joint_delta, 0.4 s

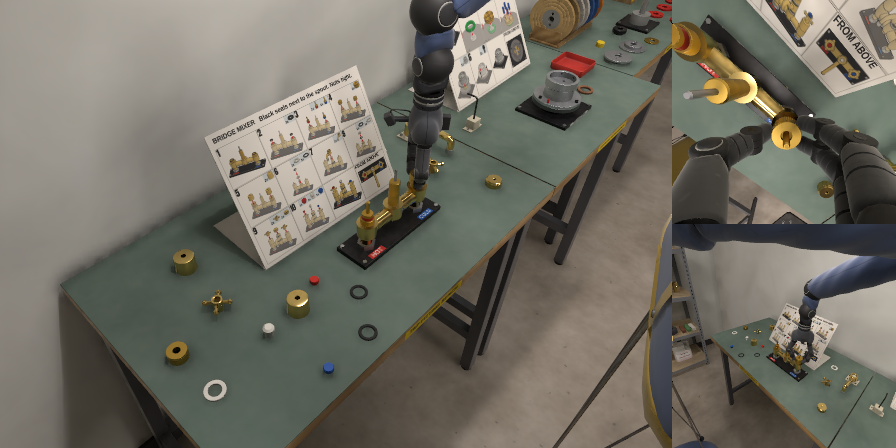R joints 96 61 -124 118 -63 -10 -150, 592 -402 114, 0 1 -100, 39 -92 -1, 29, tips 0 -25 176, 15 26 178, -15 26 178. Torso joints 901. Camera 313 507 844, 34 -64 -69, -88 -47 0

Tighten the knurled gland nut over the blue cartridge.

R480506525498490493906484t500516494i500489497m500487496 T502
